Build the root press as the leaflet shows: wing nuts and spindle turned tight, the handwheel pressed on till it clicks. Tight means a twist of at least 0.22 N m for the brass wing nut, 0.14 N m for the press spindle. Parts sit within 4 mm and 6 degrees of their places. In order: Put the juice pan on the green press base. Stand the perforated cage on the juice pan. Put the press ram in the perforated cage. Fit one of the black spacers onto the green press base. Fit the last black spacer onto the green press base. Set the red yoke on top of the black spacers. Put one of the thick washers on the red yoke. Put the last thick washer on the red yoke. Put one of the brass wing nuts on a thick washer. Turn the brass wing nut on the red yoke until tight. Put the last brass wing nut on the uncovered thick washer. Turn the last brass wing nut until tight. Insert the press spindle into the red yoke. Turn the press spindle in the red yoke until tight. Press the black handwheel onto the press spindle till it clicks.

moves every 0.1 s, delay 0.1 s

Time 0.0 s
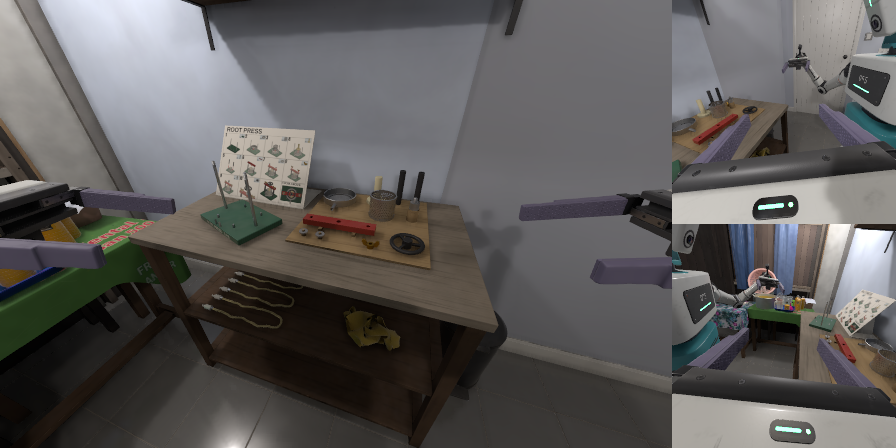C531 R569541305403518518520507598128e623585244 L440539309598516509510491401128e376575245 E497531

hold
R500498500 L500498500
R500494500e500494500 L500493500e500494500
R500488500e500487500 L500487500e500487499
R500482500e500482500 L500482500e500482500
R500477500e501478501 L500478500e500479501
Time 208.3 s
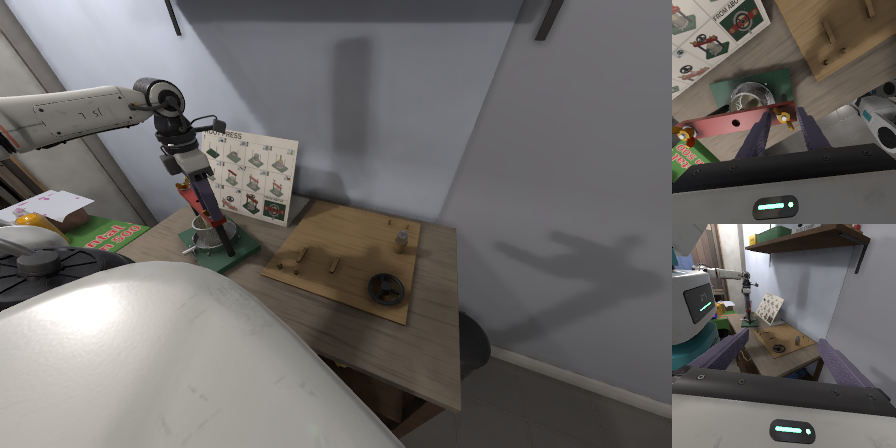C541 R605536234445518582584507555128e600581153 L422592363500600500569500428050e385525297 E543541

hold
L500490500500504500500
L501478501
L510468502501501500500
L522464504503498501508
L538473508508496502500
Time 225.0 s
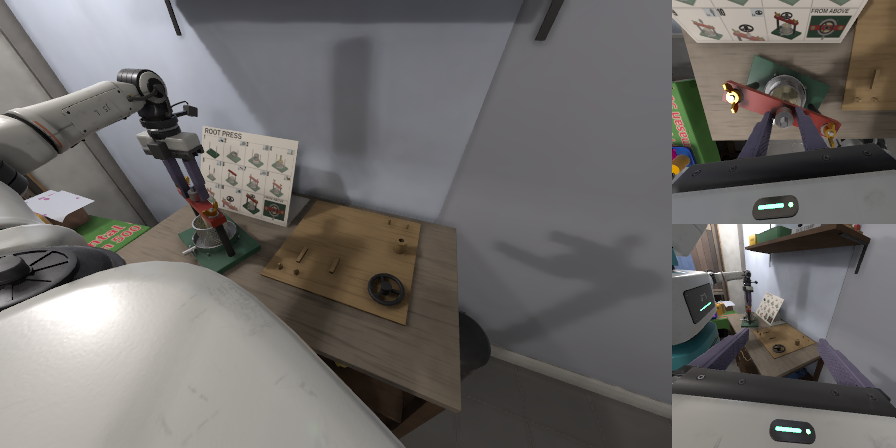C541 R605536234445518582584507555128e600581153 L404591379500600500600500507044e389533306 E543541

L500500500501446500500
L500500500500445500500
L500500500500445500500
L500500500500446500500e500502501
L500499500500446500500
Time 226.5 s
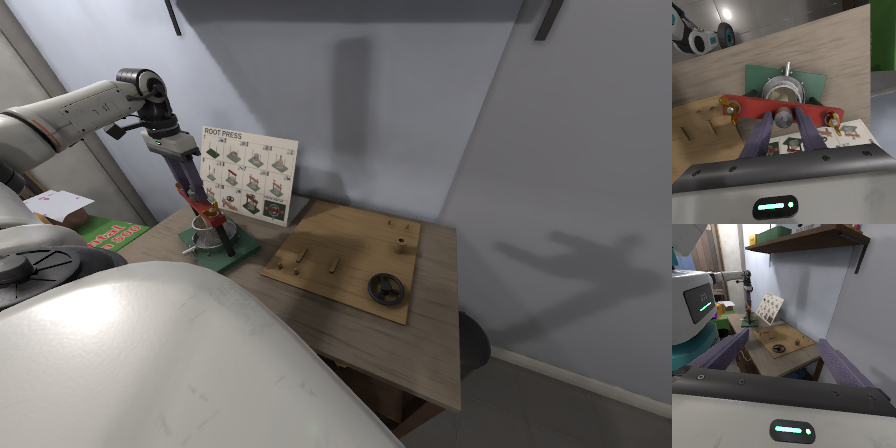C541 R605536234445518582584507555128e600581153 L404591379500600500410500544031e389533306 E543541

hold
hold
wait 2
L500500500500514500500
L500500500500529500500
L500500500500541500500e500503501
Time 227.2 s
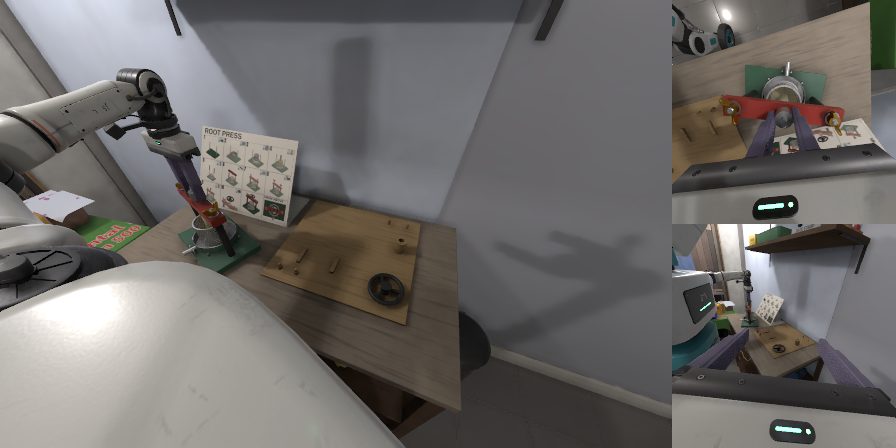C541 R605536234445518582584507555128e600581153 L404591379500600500418500558031e389533306 E543541

L500500500500550500500
L500500500500554500500
L500500500500554500500
L500500500500554500500
L500500500499555500500e501502502
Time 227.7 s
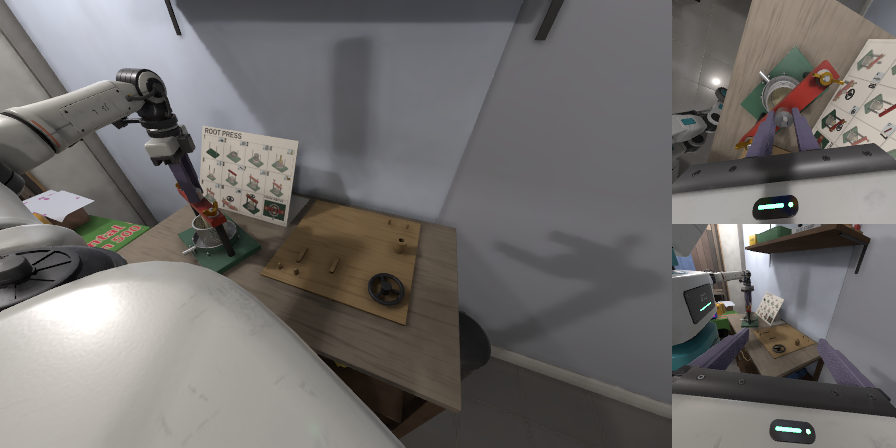C541 R605536234445518582584507555128e600581153 L404591379500600500501500600031e389533306 E543541

L500500500499555500500
L500500500500554500500
L500500500500554500500
L500500500499554501500e501503502
L500500500500555501500
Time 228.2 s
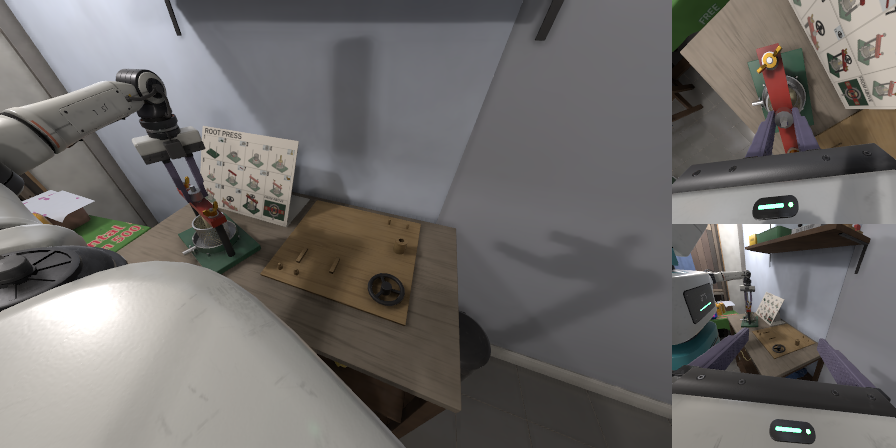C541 R605536234445518582584507555128e600581153 L404591379500600500587500550031e389534306 E543541

L500500500500555501500
L500500500500554501500
L500500500500554501500
L500500500500554501500e500504501
L500500500500555501500
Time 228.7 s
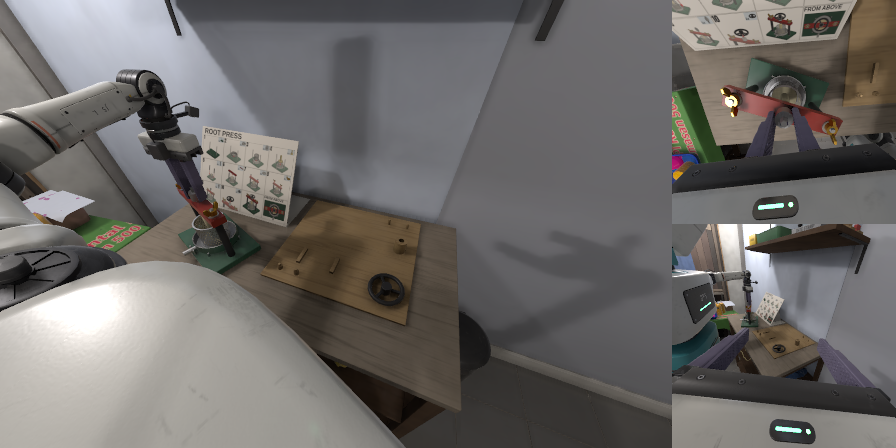C541 R605536234445518582584507555128e600581153 L404591379500600500587500450031e389534306 E543541

L500500500500555501500
L500500500500554501500
L500500500500554501500
L500500500500555501500
L500500500500555501500e500502500
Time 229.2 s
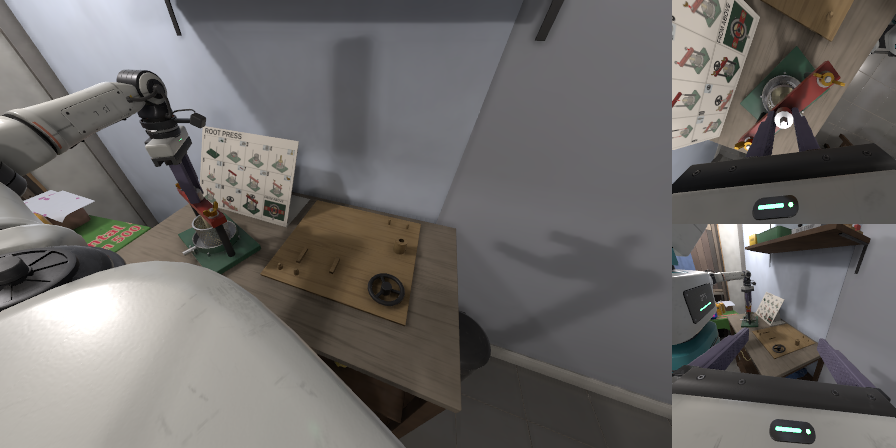C541 R605536234445518582584507555128e600581153 L404591379500600500490500401031e389533306 E543541

L500500500500554500500
L500500500500554500500
L500500500500554500500
L500500500500554500500
L500500500500553500500e500502501
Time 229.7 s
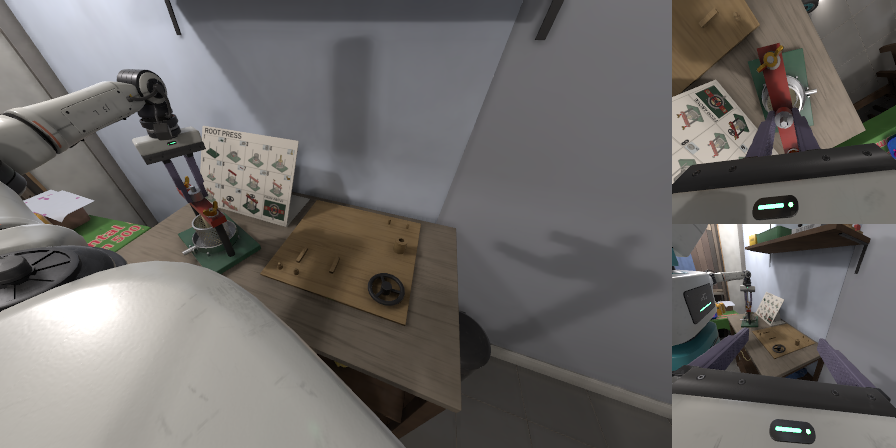C541 R605536234445518582584507555128e600581153 L404591379500600500414500449031e389533306 E543541

L500500500500545500500
L500500500500535500513
L500500500500519500500
hold
hold
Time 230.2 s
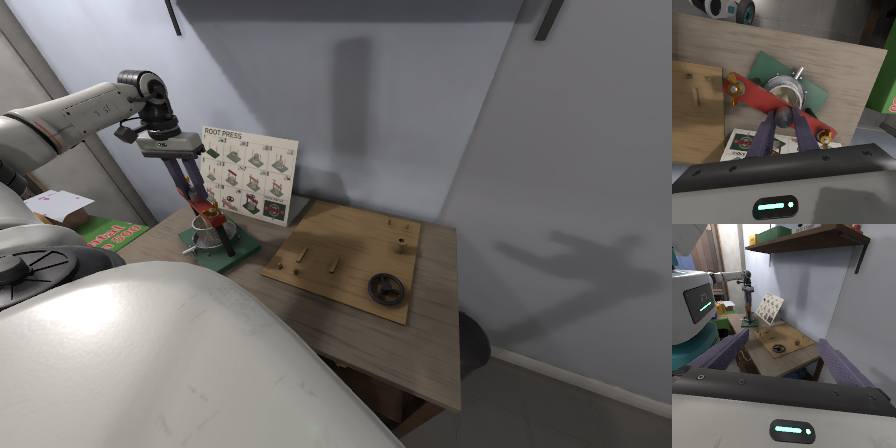C541 R605536234445518582584507555128e600581153 L404591379500600500400500509032e389534306 E543541

hold
hold
hold
hold
L500500500500486500500
L500500500500471500500
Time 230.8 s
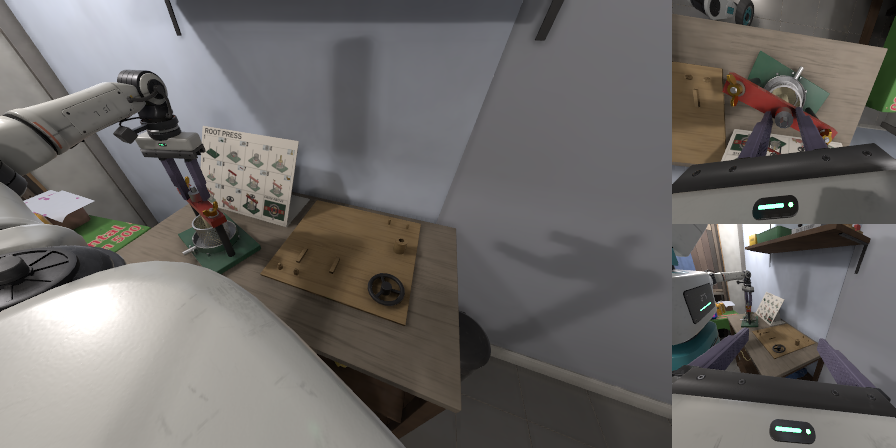C541 R605536234445518582584507555128e600581153 L404591379500600500400500500044e389534306 E543541

L500500500500459500500
L499500500500450500500e500503501
L500500500500446500500
L500500500500446500500
L500500500500446500500
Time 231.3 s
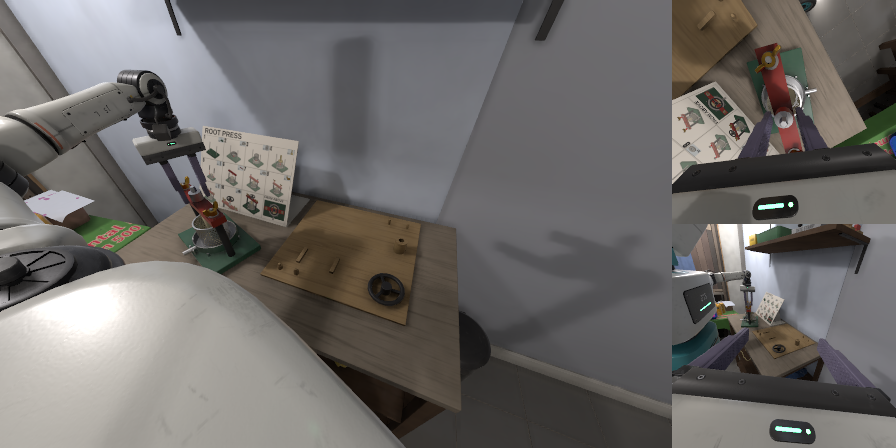C541 R605536234445518582584507555128e600581153 L404591379500600500439500420044e389534306 E543541

L500500500501446500500
L500500500501446500500e499503500
L500500500500446500500
L500500500500445500500
L500500500500445500500
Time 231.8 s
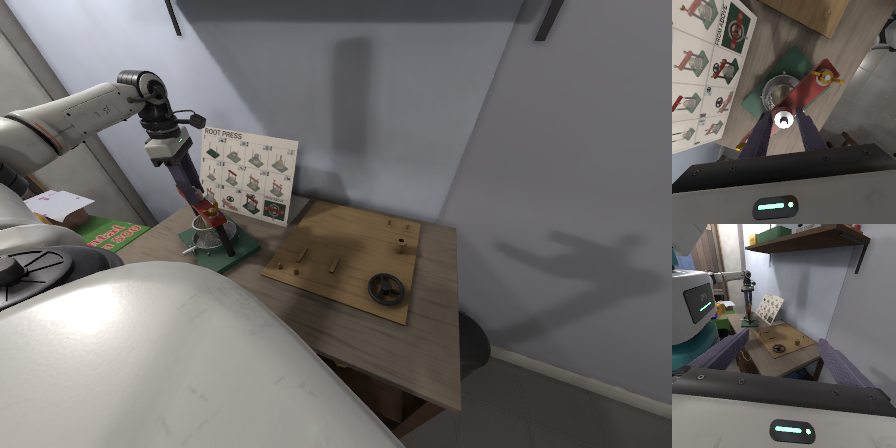C541 R605536234445518582584507555128e600581153 L404591379500600500548500412044e389534306 E543541

L500499500500446500500
L500500500500446500500
L500500500500446500500e500501500
L500500500501446500500
L500500500501446500500
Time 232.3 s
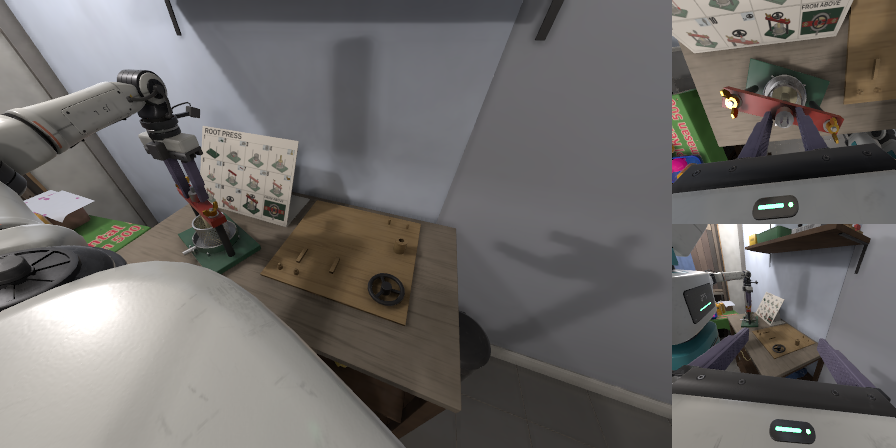C541 R605536234445518582584507555128e600581153 L404591379500600500599500486044e389533306 E543541

L500500500500446500500e500503501
L500500500500446500500
L500500500500445500500
L500500500500445500500
L500500500500446500500
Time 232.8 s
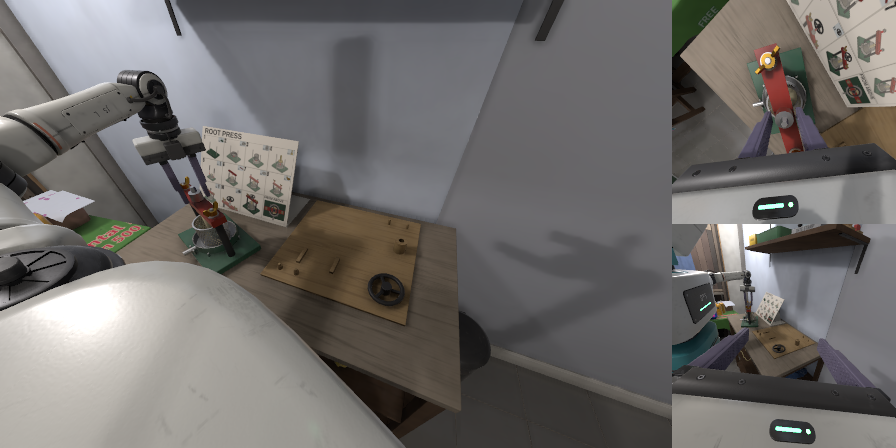C541 R605537234445518582584507555128e600581153 L404591379500600500562500579044e389534306 E543541

L500500500500446500500
L500500500500446500500e500502500
L500500500500446500500
L500500500500446500500
L500500500500446500500
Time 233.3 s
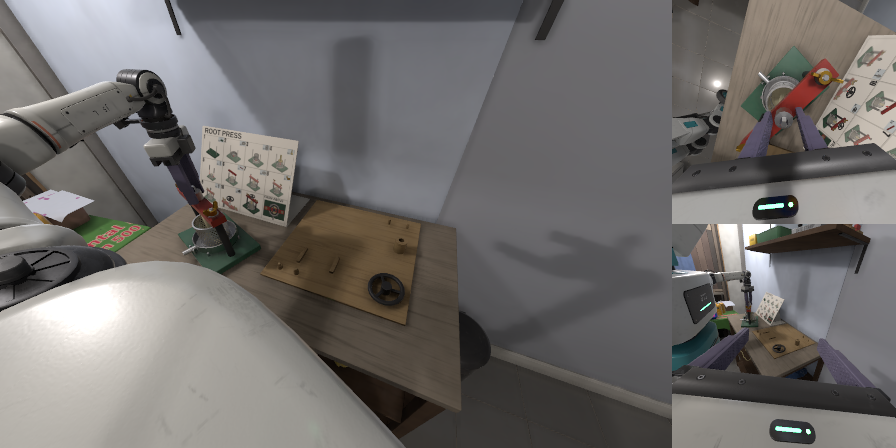C541 R605536234445518582584507555128e600581153 L404591379500600500464500593044e389533306 E543541

L500500500500447500500e500503501
L500500500500455500500
L501500500500466500460
L500500500500481500460
L500500500500494500460
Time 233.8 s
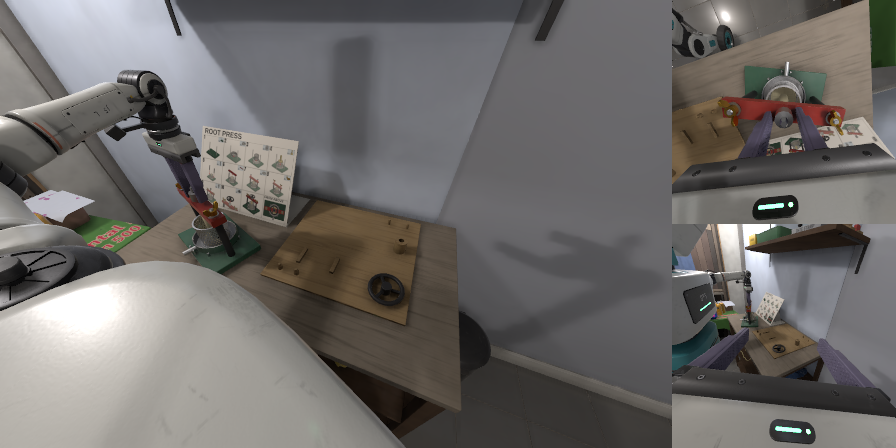C541 R605536234445518582584507555128e600581153 L404591379500600500411500545044e389534306 E543541

hold
L500500500500501500490
L500500500500501500490
L500500500500500500490
hold
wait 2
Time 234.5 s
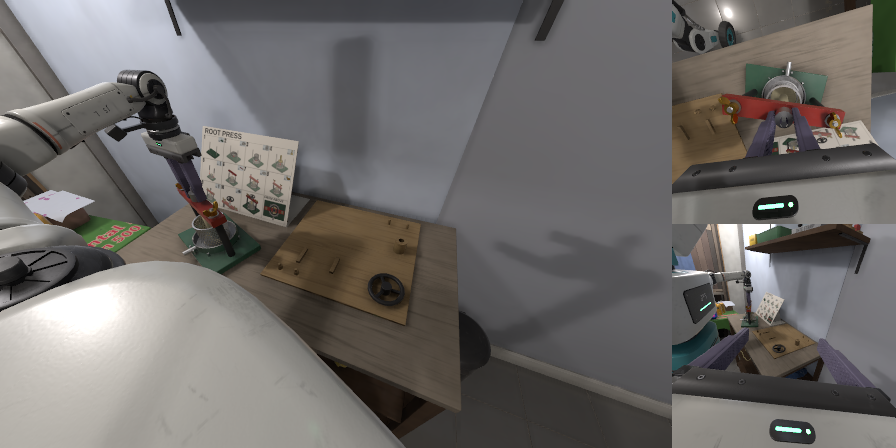C541 R605536234445518582584507555128e600581153 L404591379500600500411500545031e389534306 E543541

hold
L500500500500514500500
L500500500500529500500
L500500500500541500500
L500500500500550500500
L500500500500554500500
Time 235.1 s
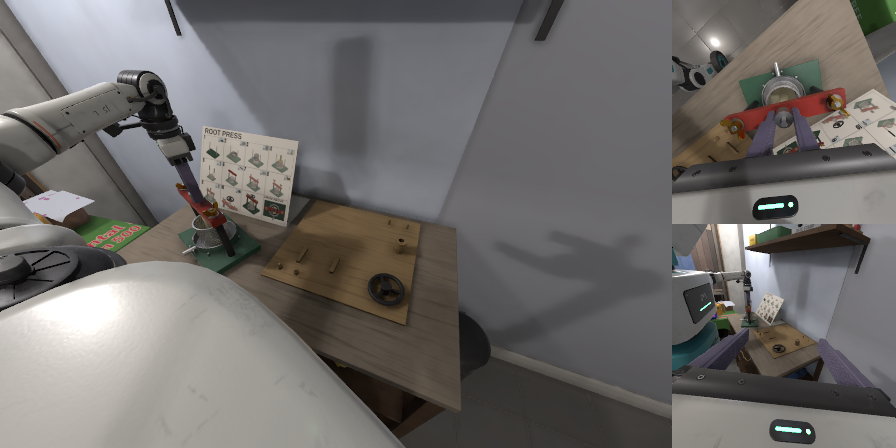C541 R605536234445518582584507555128e600581153 L404591379500600500461500592031e389533306 E543541

L500500500500554500500e500503501
L500500500500554500500
L500500500500555500500
L500500500500555500500
L500500500500554500500
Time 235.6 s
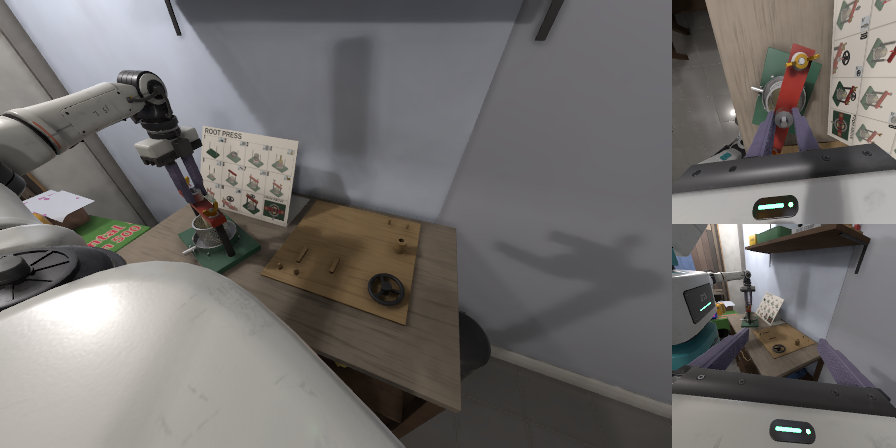C541 R605536234445518582584507555128e600581153 L404591379500600500551500586031e389533306 E543541

L500500500500554500500e500503501
L500500500500554500500
L500500500500554500500
L500500500500555501500
L500500500500555501500
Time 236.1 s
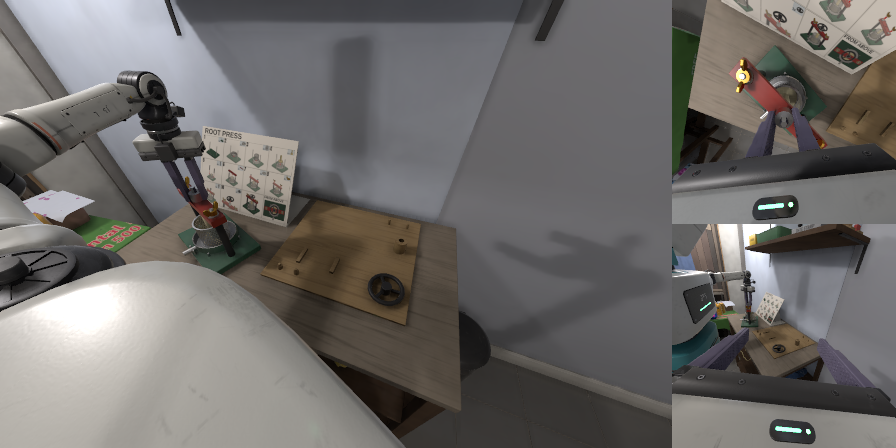C541 R605536234445518582584507555128e600581153 L404592379500600500599500489031e389533306 E543541

L500500500500554501500e500501500
L500500500500554501500
L500500500500554501500
L500500500500554501500
L500500500500555501500e500503501
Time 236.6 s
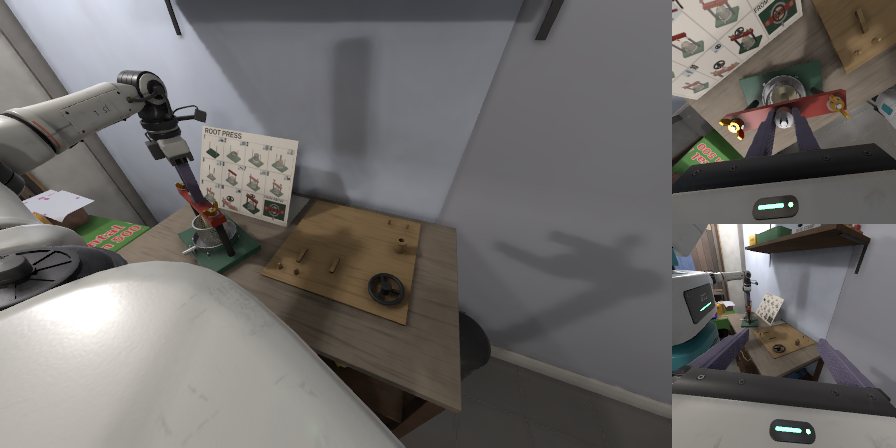C541 R605536234445518582584507555128e600581153 L404592379500600500550500414031e389533306 E543541

L500500500500555501500
L500500500500554500500
L500500500500554500500
L500500500500554500500
L500500500500555500500e500501500
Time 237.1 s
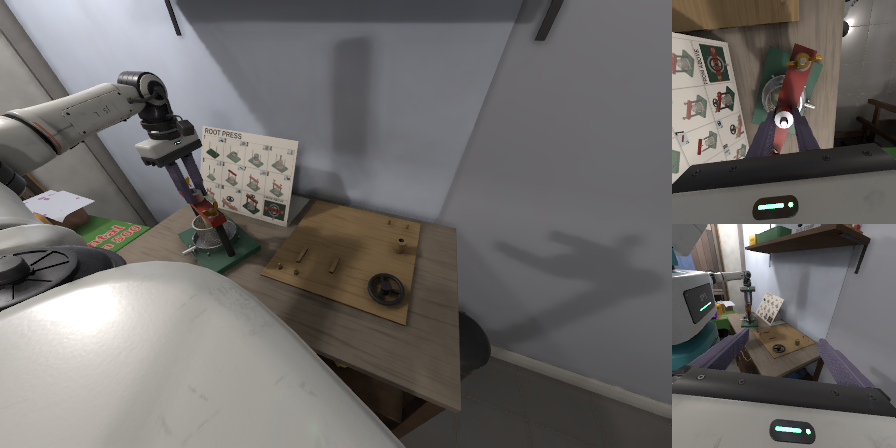C541 R605536234445518582584507555128e600581153 L404592379500600500451500413031e389533306 E543541

L500500500500555500500
L500500500500554500500
L500500500500552500500
L500500500500545500500e500503501
L500500500500535500513
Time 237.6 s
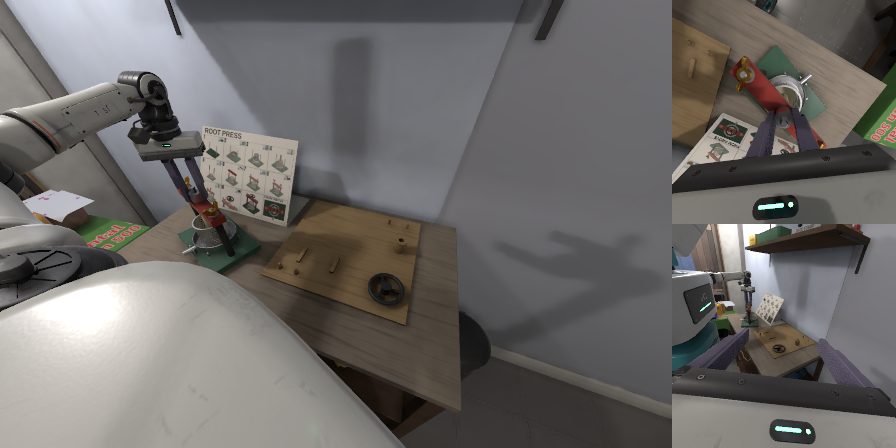C541 R605536234445518582584507555128e600581153 L404592379500600500400500492031e389534306 E543541

L500500500500519500500
hold
hold
hold
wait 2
L500500500500486500500
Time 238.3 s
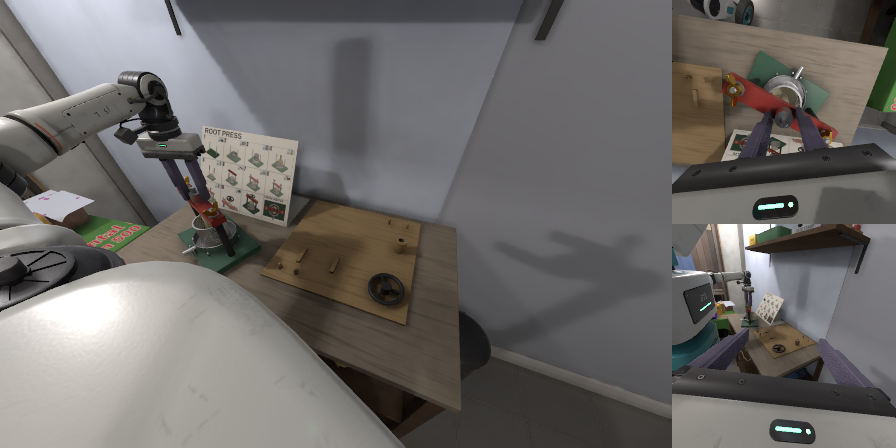C541 R605536234445518582584507555128e600581153 L404592379500600500400500509044e389534306 E543541

L500500500500471500500
L500500500500459500500
L500500500500450500500
L500500500500446500500e500503501
L500500500500446500500
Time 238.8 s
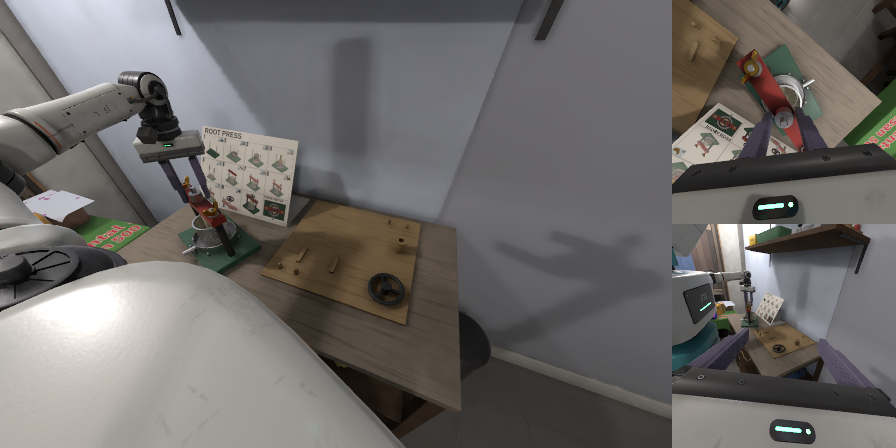C541 R605536234445518582584507555128e600581153 L404592379500600500418500443044e389534306 E543541

L500500500500446500500
L500500500500446500500
L500500500501446500500
L500500500501445500500
L500500500500445500500e500504501
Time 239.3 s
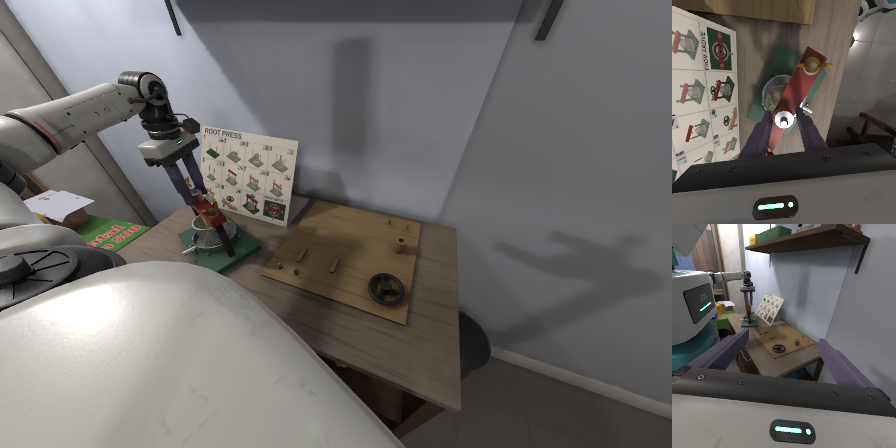C541 R605536234445518582584507555128e600581153 L404592379500600500518500402044e388533306 E543541

L500500500500446500500
L500500501500446500500
L500500500500446500500
L500500500500446500500
L500500500500446500500
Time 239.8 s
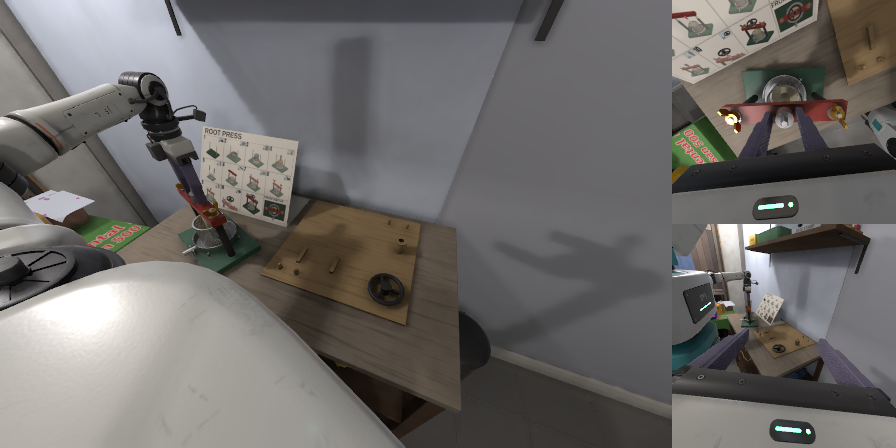C541 R605536234445518582584507555128e600581153 L404592379500600500594500466044e389534306 E543541

L500500500501446500500e499502499
L500500500501445500500
L500500500500445500500
L500500500500446500500
L500500500500446500500
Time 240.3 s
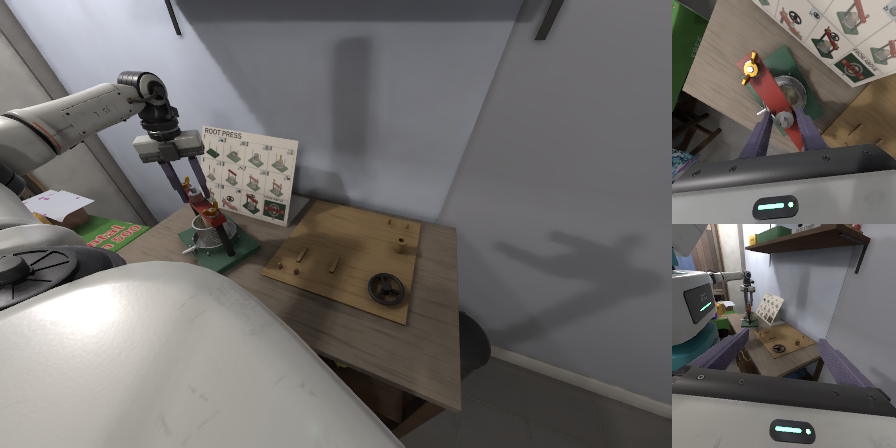C541 R605536234445518582584507555128e600581153 L404592379500600500583500556044e389533306 E543541

L500500500500446500500e500501500
L500500500500446500500
L500500500500446500500
L500500500500445500500e500503501
L500500500500445500500
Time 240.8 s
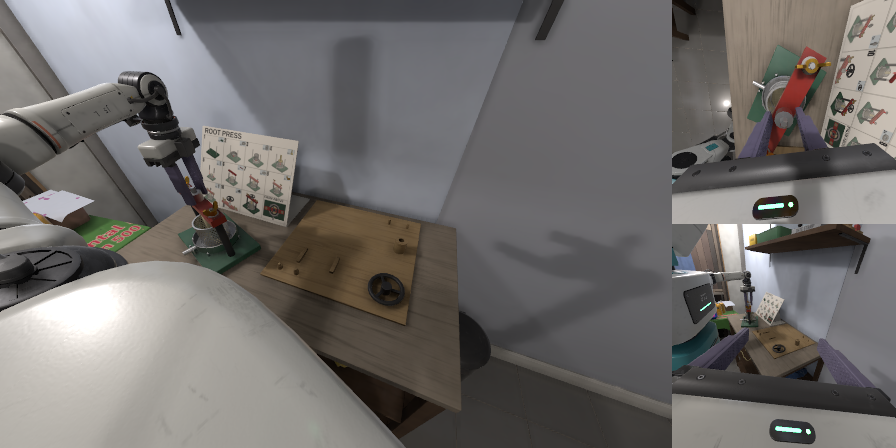C541 R605536234445518582584507555128e600581153 L404592379500600500494500600044e389534306 E543541

L500500500500446500500
L500500500500448500500
L501500500500455500500
L500500500500465500460
L500500500500481500460
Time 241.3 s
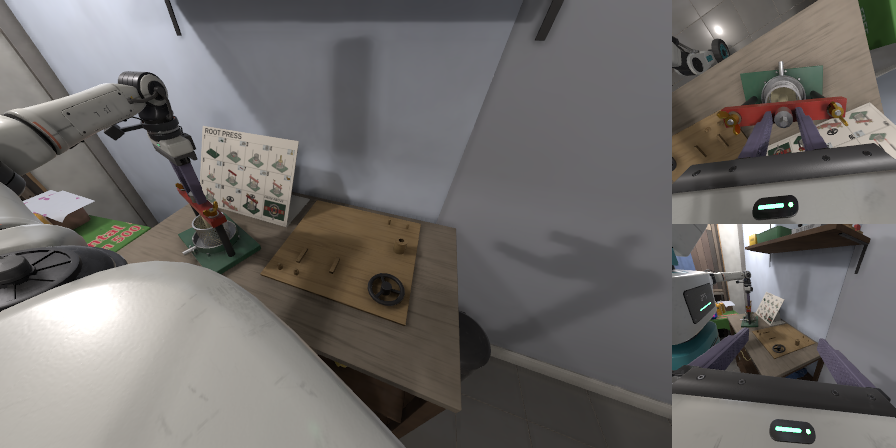C541 R605536234445518582584507555128e600581153 L404592379500600500416500554044e389533306 E543541

L500500500500495500460
hold
L500500500500501500465
hold
hold
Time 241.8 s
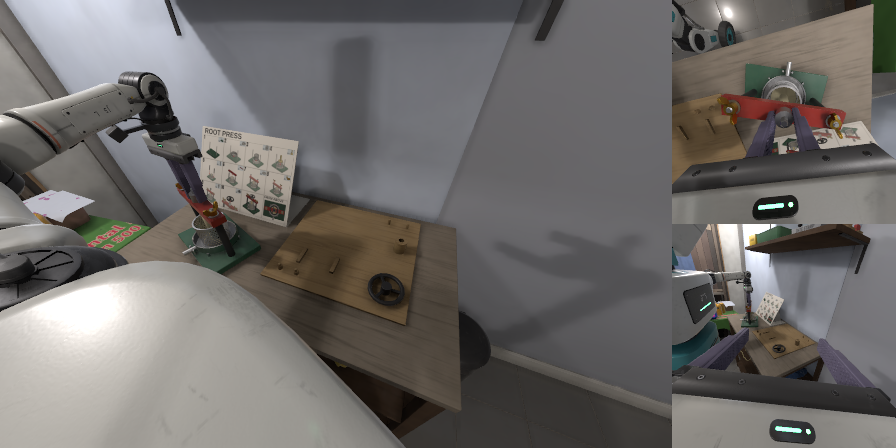C541 R605536234445518582584507555128e600581153 L404592379500600500411500545031e389533306 E543541

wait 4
L499500500
hold
hold
L499500500500513500500
L499500500500529500500
L499500500500542500500e500503501
L499500500500550500500
L499500500500554500500
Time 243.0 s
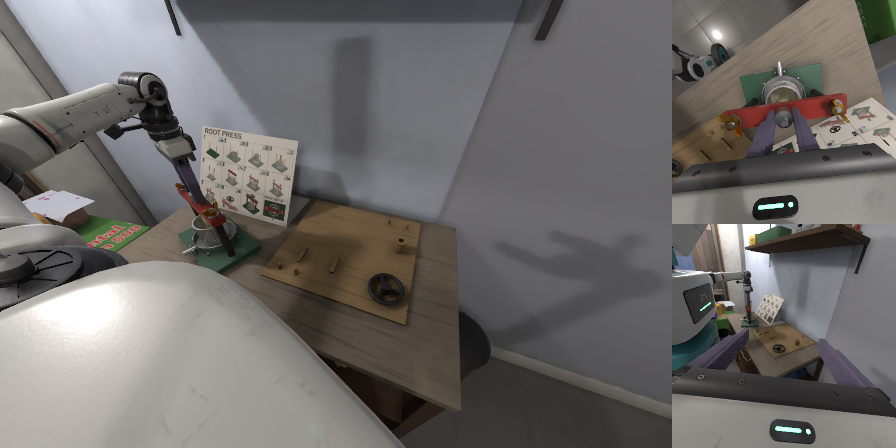C541 R605536234445518582584507555128e600581153 L404592379500600500451500587031e389533306 E543541

L498500500500555500500
L498500500500555500500
L498500500500554500500e500504502
L498500500500554500500
L499500500500555500500
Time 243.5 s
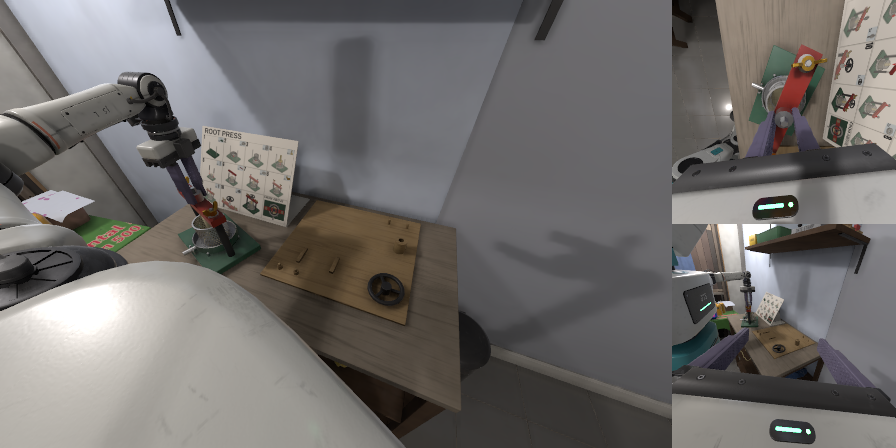C541 R605536234445518582584507555128e600581153 L404592379500600500541500591031e388534306 E543541

L498500500500555500500
L498500500500555500500
L498500500500554501500
L498500500500554501500e500503501
L499500500500555501500
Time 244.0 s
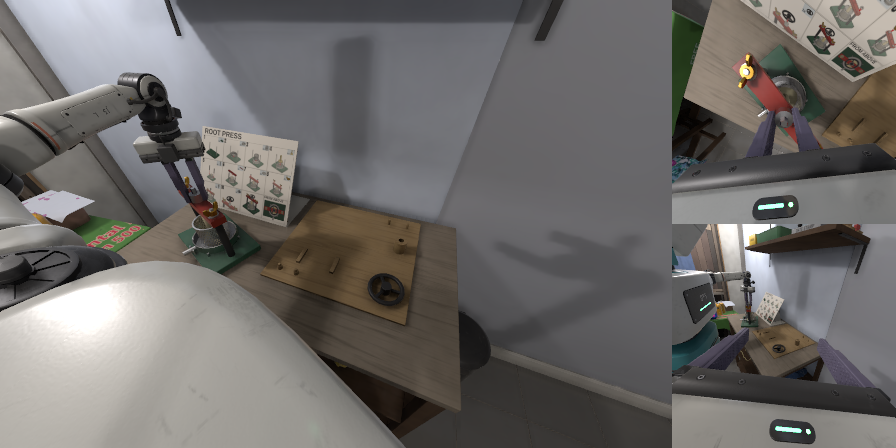C541 R605537234445518582584507555128e600581153 L404592379500600500599500511031e388534306 E543541

L499500500500555501500
L498500500500555501500
L498500500500554501500
L499500500500554501500e500501500
L499500500500554501500
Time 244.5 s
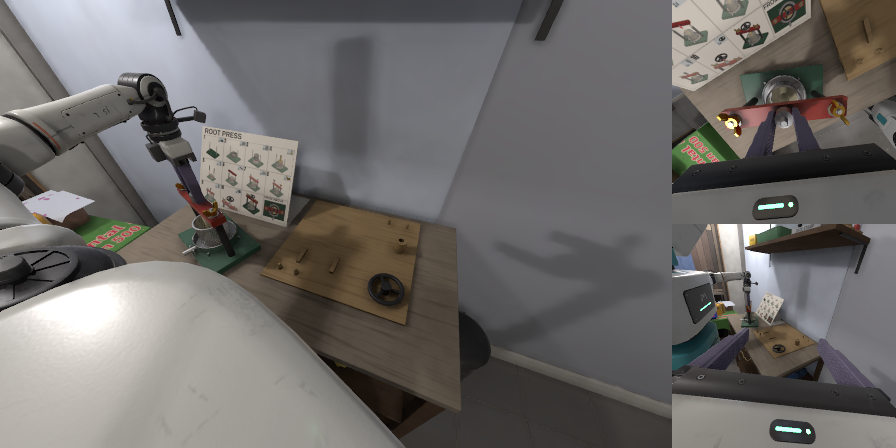C541 R605536234445518582584507555128e600581153 L404592379500600500559500419031e388534306 E543541

L499500500500554501500
L499500500500554501500
L499500500500554501500e500503501
L499500500500555501500
L499500500500555500500
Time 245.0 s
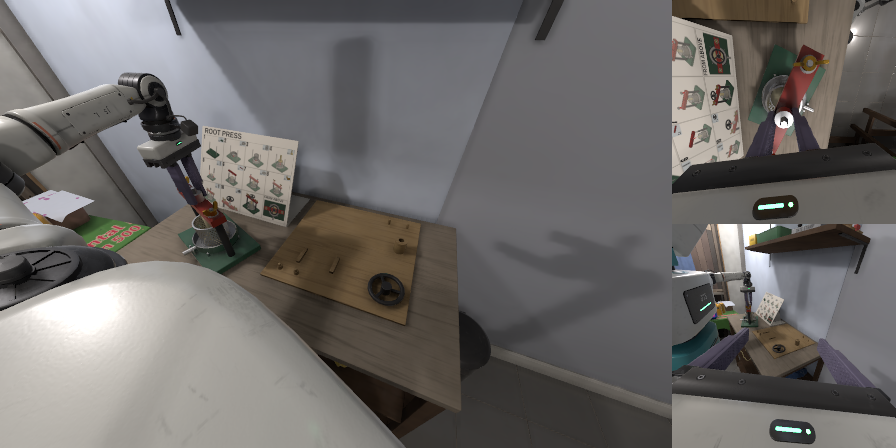C541 R605536234445518582584507555128e600581153 L404593379500600500451500413031e389534306 E543541

L499500500500554500500
L499500500500554500500
L499500500500553500500e500503501
L499500500500545500500
L499500500500534500513
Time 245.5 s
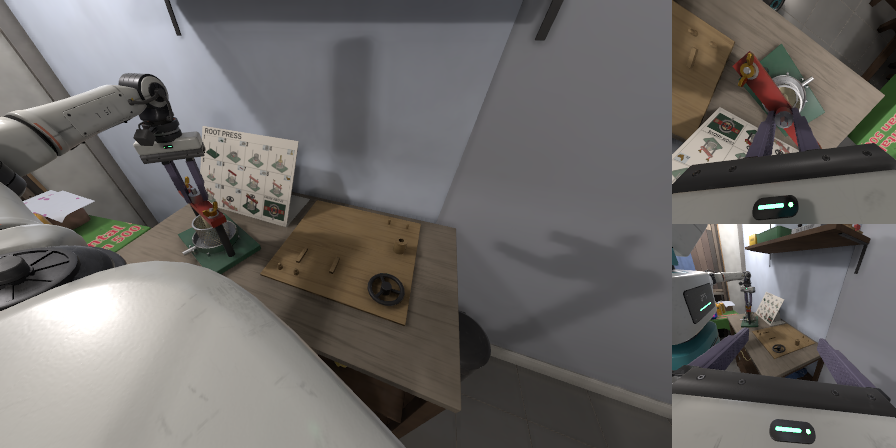C541 R605536234445518582584507555128e600581153 L404593379500600500401500485031e389534306 E543541

L499500500500519500500
hold
hold
hold
hold
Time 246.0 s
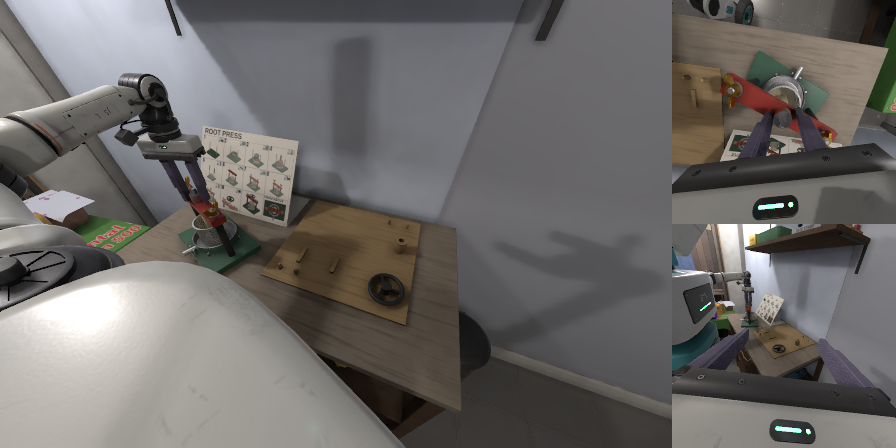C541 R605536234445518582584507555128e600581153 L404593379500600500400500509044e389534306 E543541

hold
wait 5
L501500500500486500500
L501500500500471500500
L500500500500460500500
L500500500500451500500
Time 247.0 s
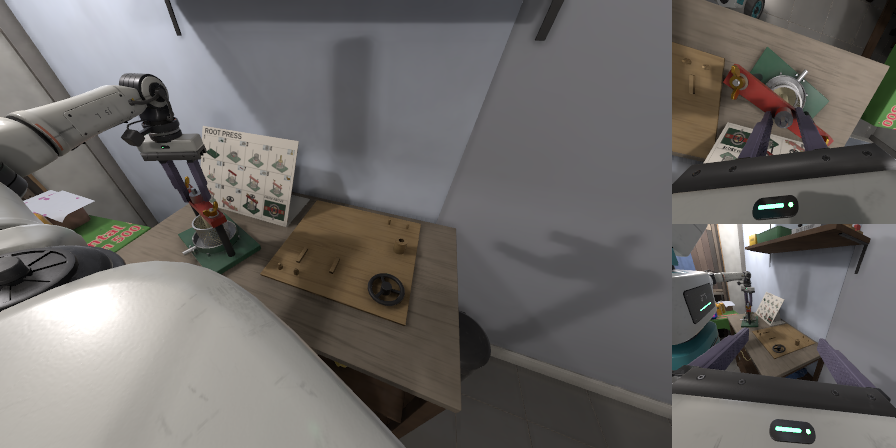C541 R605536234445518582584507555128e600581153 L404593379500600500402500479044e389534306 E543541

L500500500501447500500e499502499
L500500500501447500500
L500500500500447500500
L500500500500446500500
L500500500500446500500
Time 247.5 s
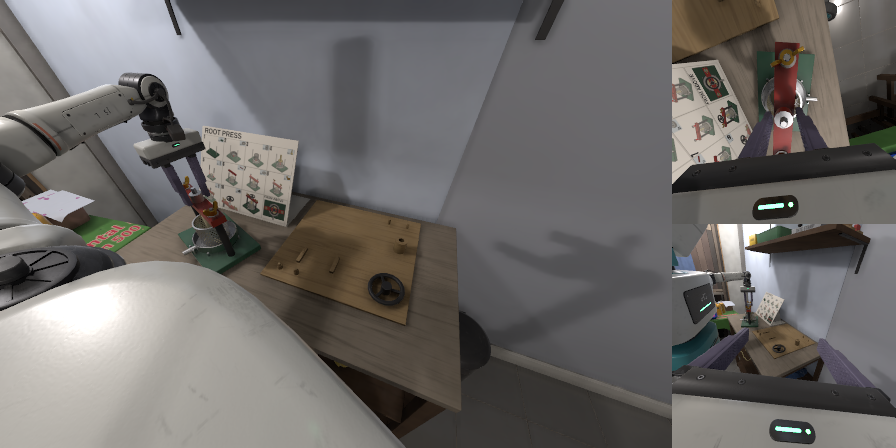C541 R605536234445518582584507555128e600581153 L404593379499600500475500403044e389533306 E543541

L500500500500447500500e500502500
L500500500500447500500
L500500500501447500500
L500500500501447500500
L500500500500447500500e500502500
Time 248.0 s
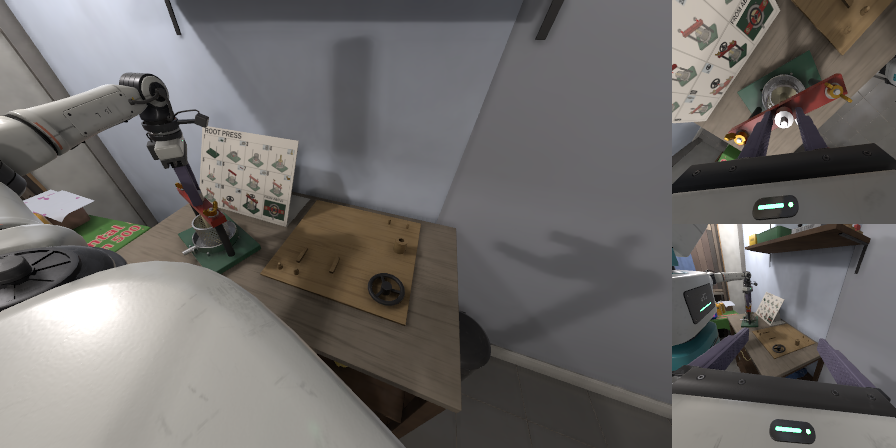C541 R605536234445518582584507555128e600581153 L404593379499600500569501428044e389533306 E543541

L500500500500446500500
L500500500500448500500
L500500500500456500500
L500500500501466500460
L500500500501481500460
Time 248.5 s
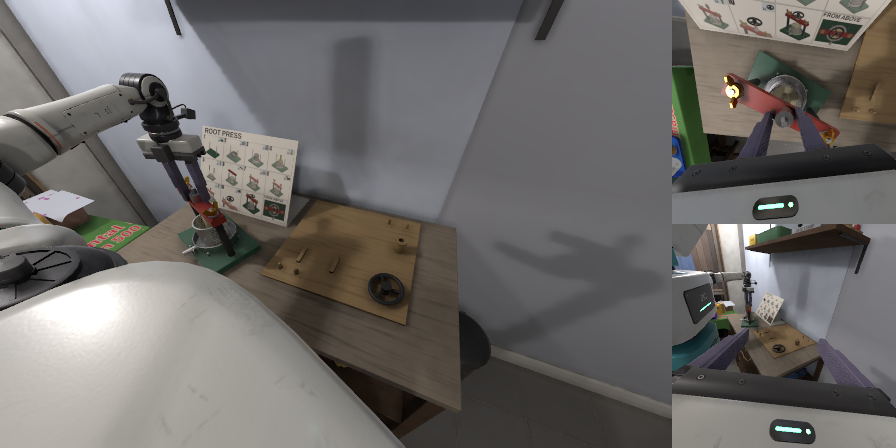C541 R605536234445518582584507555128e600581153 L404593379500600500600500502044e389533306 E543541

L500500500500495500460
L500500500500500500467
hold
hold
hold
hold
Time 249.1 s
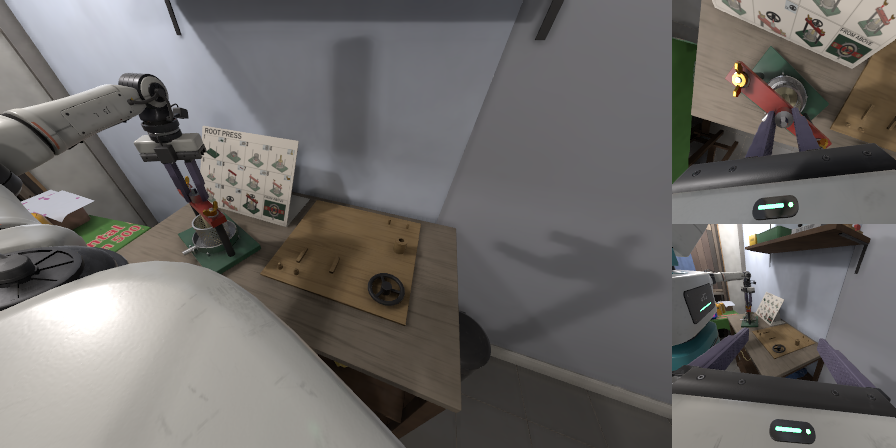C541 R605536234445518582584507555128e600581153 L404593379500600500599500512031e388533306 E543541

L499500500500512500500
L499500500499526500500e501503502
L499500500499536500500
L500500500500543500500
L500500500500547500500
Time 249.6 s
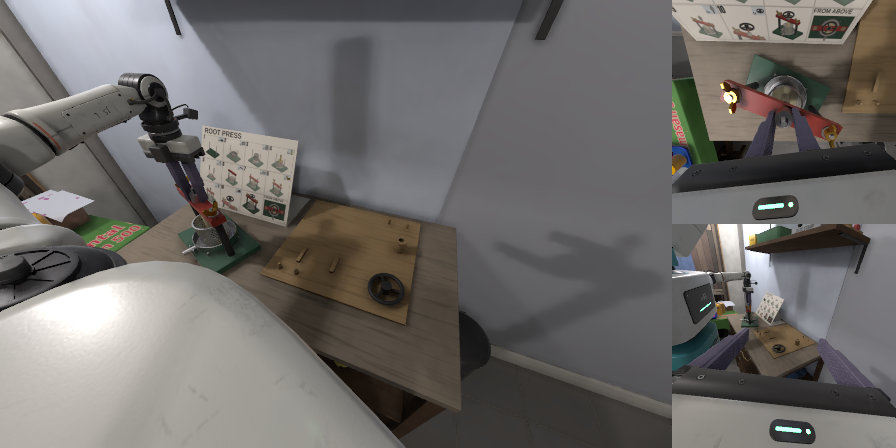C541 R605536234445518582584507555128e600581153 L404593379500600500592500462031e388533306 E543541

L499500500499547500500
L499500500499547500500e501502502
L499500500500547500500
L500500500500547501500
L500500500500547501500
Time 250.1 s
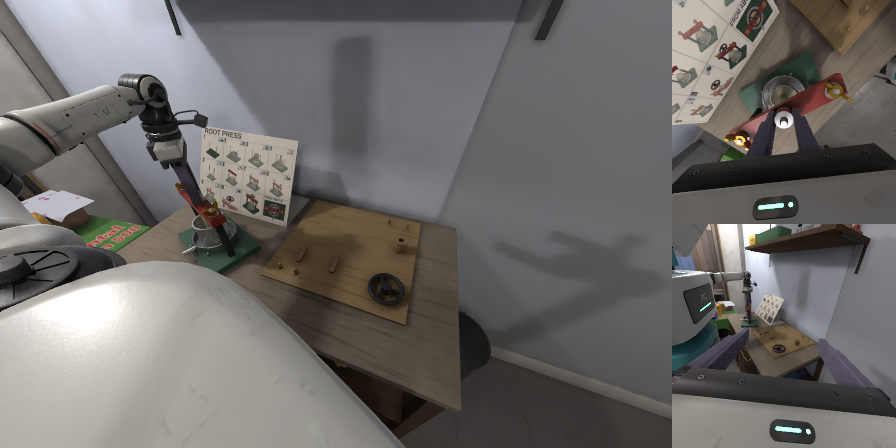C541 R605536234445518582584507555128e600581153 L404593379500600500527500404031e388533306 E543541

L500500500500548501500e500503501
L499500500500548501500
L499500500500547501500
L499500500500546501500
L500500500500539501500
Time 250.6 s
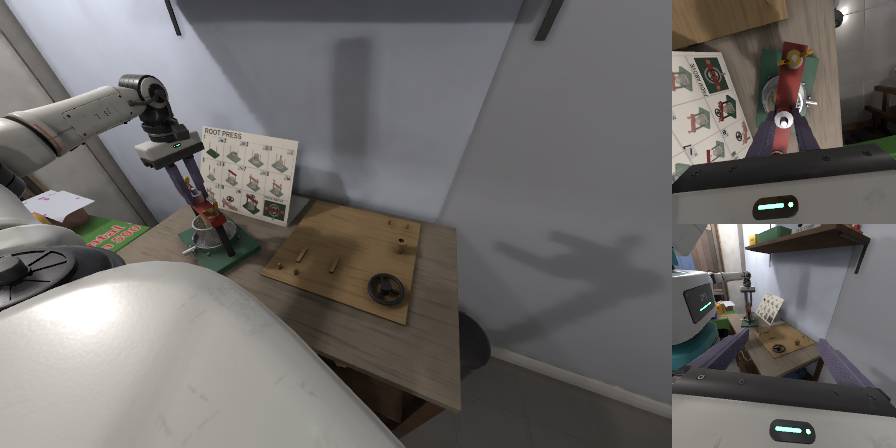C541 R605536234445518582584507555128e600581153 L404593379500600500441500419031e388534306 E543541

L500500500500530501500
L499500500500518501500
hold
L500500499
hold
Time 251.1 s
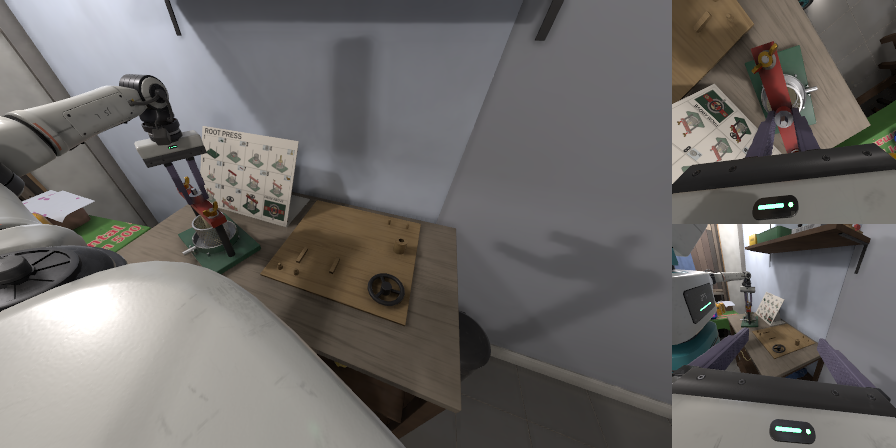C541 R605536234445518582584507555128e600581153 L404593379500600500422500438031e388533306 E543541

L500500499499502500513
hold
hold
hold
hold
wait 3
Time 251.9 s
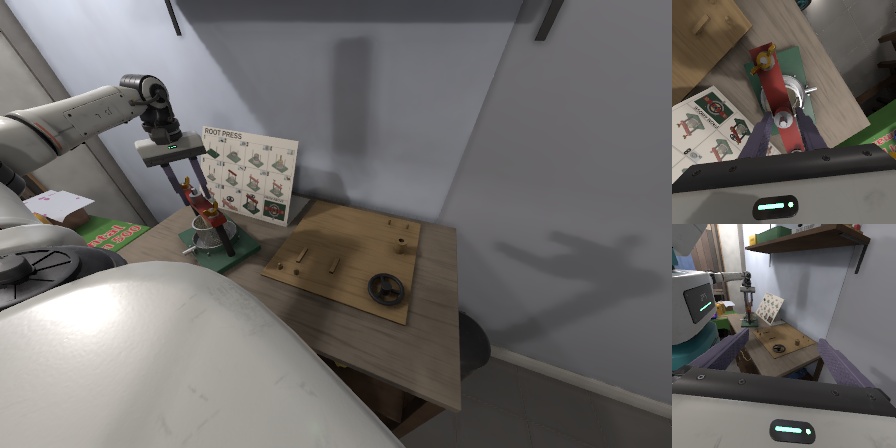C541 R605536234445518582584507555128e600581153 L404593379500600500421499439044e389533306 E543541

L500490500
L501477500
L504465499500501500500e504505507
L511459499501502500540
L529468498503505501540
